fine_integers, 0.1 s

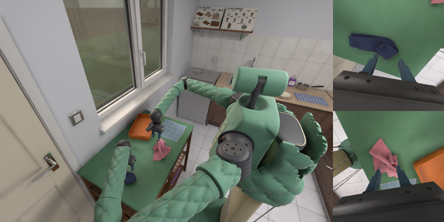R 588 1 982, 0 0 -100, 100 -3 0, 42. L 646 292 927, 0 0 -100, -99 -17 0, 56. Base. Camera 178 721 1824, 34 -74 -58, -90 -43 2
58752,121,98249,-22548,-21845,-18,4176,64588,29172,92728,24035,-20209,29,5621,0,0,0

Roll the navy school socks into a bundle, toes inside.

58764,125,98239,-22548,-21848,-27,4176,64057,29320,91248,24013,-20551,281,5621,-4,4,1
